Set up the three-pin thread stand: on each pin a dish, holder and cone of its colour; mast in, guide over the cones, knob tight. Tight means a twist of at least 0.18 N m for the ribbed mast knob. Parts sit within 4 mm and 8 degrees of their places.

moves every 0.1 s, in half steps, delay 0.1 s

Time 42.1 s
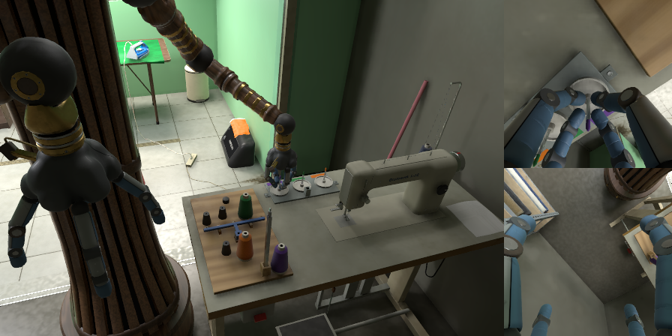C537 R438614352500600500590500544195t500390679i609500679m500609679r391500679e334555349 L537735545501600500406501465029t500524679i523501678m500476679r475500678e452621592

L452414464499520502500t500512500i514500500m500487500e474480528
L433430456499528502500r493500500e457498515
L421446454499534502500r499500500e458498514
L415460453499538502500e453504505
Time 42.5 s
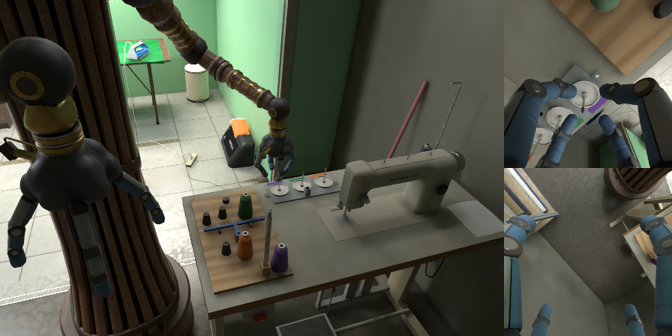C537 R438614352500600500590500544195t500390679i609500679m500609679r391500679e334555349 L524717536501600500401501485058t500539679i539500678m500461679r460500679e444617598

L413470453499538502500e460502503
L413478455499538502500e460506499
L413486455501538503500e460510497
L412494450501538503500
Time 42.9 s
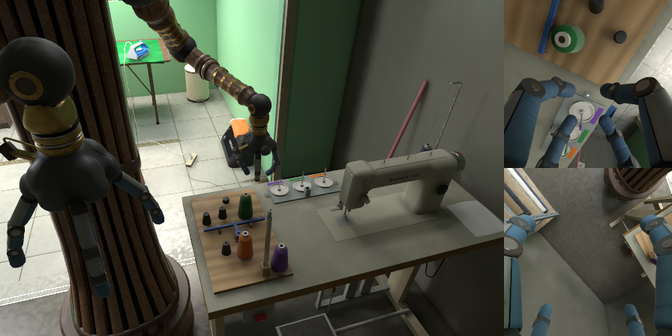C537 R438614352500600500590500544195t500390679i609500679m500609679r391500679e334555349 L508712527501600499400501510059t500539679i539500678m500461679r461500679e433618598

L413502448499538502500
L414512446499538502500
L417522443499536502500
L427536441499528502500e521516485
